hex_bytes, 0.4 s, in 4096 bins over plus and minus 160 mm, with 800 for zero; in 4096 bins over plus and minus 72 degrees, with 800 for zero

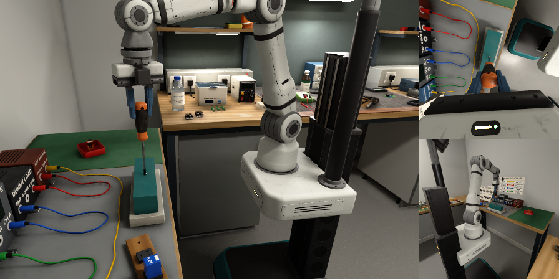R -168 219 679, -1 100 0, 86 1 51, 31. Base. Camera 481, 1 39 92, 100 -2 0

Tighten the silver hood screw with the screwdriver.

8017FF7B4804801814CEE800800800
